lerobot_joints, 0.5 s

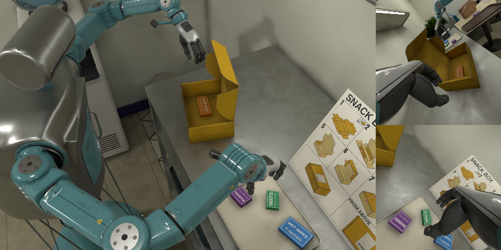R joints 100 48 -80 81 86 -62 4, 642 -253 973, 0 0 -100, 87 50 0, 68, tips 15 5 125, 21 88 126, 4 88 125. L joints 88 72 -65 96 115 -64 -38, 529 315 993, 9 -15 -99, -53 83 -17, 35, tips 15 -22 124, 21 -72 125, 4 -72 126. Torso joints 227. Base. Camera 446 -764 1788, 2 68 -73, 99 -12 -8
{"right_j1.pos": 100.5, "right_j2.pos": 47.9, "right_j3.pos": -80.2, "right_j4.pos": 81.4, "right_j5.pos": 86.0, "right_j6.pos": -62.0, "right_j7.pos": 3.8, "right_grip.pos": 71, "right_thumb_x.pos": 14.9, "right_thumb_y.pos": 5.2, "right_thumb_z.pos": 124.7, "right_index_x.pos": 21.3, "right_index_y.pos": 87.8, "right_index_z.pos": 125.5, "right_middle_x.pos": 4.0, "right_middle_y.pos": 88.1, "right_middle_z.pos": 125.3, "left_j1.pos": 88.0, "left_j2.pos": 72.0, "left_j3.pos": -65.2, "left_j4.pos": 96.3, "left_j5.pos": 114.9, "left_j6.pos": -64.1, "left_j7.pos": -38.2, "left_grip.pos": 37, "left_thumb_x.pos": 15.0, "left_thumb_y.pos": -21.8, "left_thumb_z.pos": 124.3, "left_index_x.pos": 20.8, "left_index_y.pos": -71.8, "left_index_z.pos": 125.2, "left_middle_x.pos": 4.1, "left_middle_y.pos": -72.1, "left_middle_z.pos": 125.6, "t1.pos": 227.0, "forward.pos": 0.0, "left.pos": 0.0, "turn_left.pos": 0.0}

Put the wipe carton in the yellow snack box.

{"right_j1.pos": 94.8, "right_j2.pos": 39.4, "right_j3.pos": -74.6, "right_j4.pos": 48.0, "right_j5.pos": 96.9, "right_j6.pos": -62.4, "right_j7.pos": -31.2, "right_grip.pos": 71, "right_thumb_x.pos": 15.0, "right_thumb_y.pos": 5.3, "right_thumb_z.pos": 124.7, "right_index_x.pos": 21.2, "right_index_y.pos": 88.0, "right_index_z.pos": 125.5, "right_middle_x.pos": 4.1, "right_middle_y.pos": 88.3, "right_middle_z.pos": 125.3, "left_j1.pos": 88.0, "left_j2.pos": 72.0, "left_j3.pos": -65.2, "left_j4.pos": 96.3, "left_j5.pos": 114.9, "left_j6.pos": -64.1, "left_j7.pos": -38.2, "left_grip.pos": 36, "left_thumb_x.pos": 15.2, "left_thumb_y.pos": -22.4, "left_thumb_z.pos": 124.9, "left_index_x.pos": 20.8, "left_index_y.pos": -71.8, "left_index_z.pos": 125.2, "left_middle_x.pos": 4.1, "left_middle_y.pos": -72.3, "left_middle_z.pos": 125.8, "t1.pos": 227.0, "forward.pos": 0.0, "left.pos": -0.1, "turn_left.pos": 0.0}
